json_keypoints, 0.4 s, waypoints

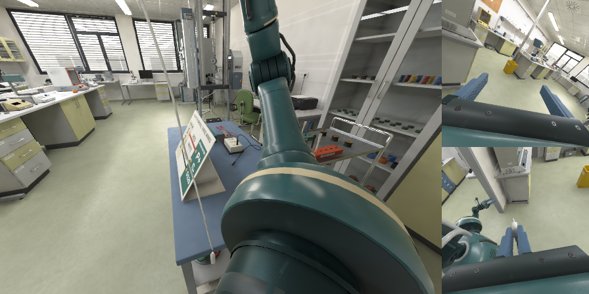R 302 -186 618, 32 74 -59, 91 -41 -1, 11. L 323 462 241, 99 12 -7, 13 -94 31, 110. Base. Head -59 29. Camera 76 -78 494, 45 -75 -49, -86 -52 0
{"right": {"points": [263.4, -275.2, 688.8, 288.5, -180.1, 618.3, 316.3, -192.6, 618.0]}, "left": {"points": [204.3, 448.0, 248.9, 331.7, 400.7, 260.8, 314.7, 523.0, 220.3]}, "base": [0.0, 0.0, 0.000], "head": [-1.029, 0.507]}

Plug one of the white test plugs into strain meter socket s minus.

{"right": {"points": [315.0, -269.5, 691.6, 338.9, -173.7, 622.6, 357.7, -180.6, 622.4]}, "left": {"points": [204.4, 448.1, 248.9, 331.8, 400.7, 260.8, 314.8, 523.1, 220.3]}}
